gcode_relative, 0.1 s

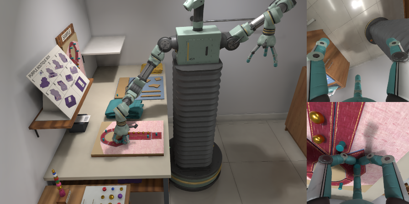R 451 -519 25, 3 -8 -100, 97 -23 4, 9, tips 0 -14 130, 10 5 130, -11 4 131. L 310 329 481, 0 0 -100, 0 -100 0, 142, tips 0 82 147, 71 -41 147, -71 -41 147. Base. Camera 1599 -279 1073, -84 -2 -55, 1 100 -5

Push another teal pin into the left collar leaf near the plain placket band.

T1 G91 G1 X-0.4 Y0.3 Z5.2 A0.0 B0.0 C0.0 S14.1
T1 M100 (thumb) 0.0 -1.9 0.2
T1 M100 (index) 1.6 0.8 0.1
T1 M100 (middle) -1.7 0.7 0.3
T2 G91 G1 X-0.5 Y0.2 Z0.1
